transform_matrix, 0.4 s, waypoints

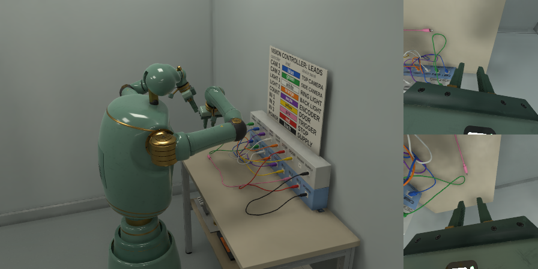R 406 206 996, -1 45 -90, -100 -1 1, 29. L 403 436 1002, 41 -12 -90, 24 97 -2, 30. Base. Camera -133 -1573 1766, 25 88 -40, 96 -28 -3
right matrix: 0.000 -1.000 -0.014 0.406 -0.895 -0.007 0.445 0.206 -0.445 0.013 -0.895 0.996; gripper: 0.029
left matrix: -0.879 0.240 0.412 0.403 0.210 0.971 -0.116 0.436 -0.428 -0.016 -0.904 1.002; gripper: 0.030
base: 0.000 0.000 0.000

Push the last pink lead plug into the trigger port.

right matrix: -0.001 -1.000 -0.013 0.406 -0.894 -0.005 0.448 0.204 -0.448 0.012 -0.894 0.996
left matrix: -0.879 0.239 0.412 0.403 0.211 0.971 -0.114 0.435 -0.427 -0.013 -0.904 1.003
base: 0.000 0.015 0.000
